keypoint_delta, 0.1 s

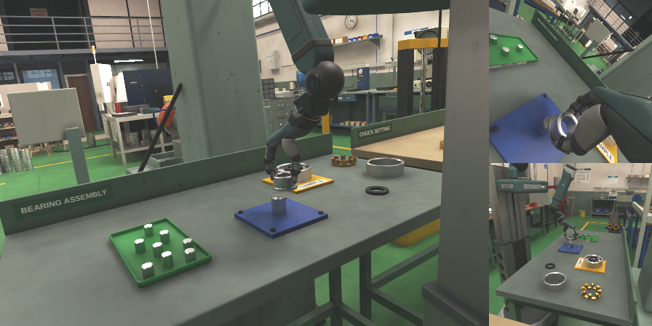R 73 216 751, 1 100 0, -65 0 76, 44, tips 15 18 124, 21 77 125, 4 77 125. Base. Camera 318, -2 23 97, 100 9 0

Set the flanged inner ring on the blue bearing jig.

R484503493492500514508500488t503532491i499479495m500489497 B500500500
